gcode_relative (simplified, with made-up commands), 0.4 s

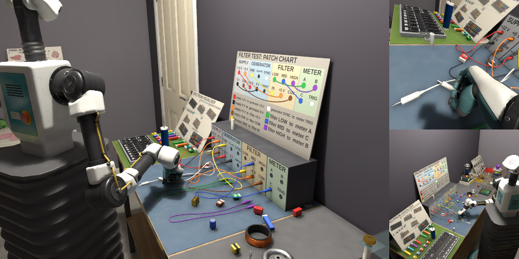R 347 -226 -5, -4 30 -95, 99 14 0, 0, tips 18 37 105, 19 54 107, 7 44 67, -10 40 60, -21 40 54. Base. Camera -617 -922 637, 83 47 -32, 48 -88 -3

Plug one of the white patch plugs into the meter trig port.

G91 G1 X-0.1 Y0.1 Z1.8 A0.1 B0.2 C-6.6 S0.0
M100 (index) 0.2 -1.2 0.6
M100 (middle) 0.1 0.1 -3.3
M100 (ring) 0.1 1.0 -2.5
M100 (little) -0.5 1.4 -2.2
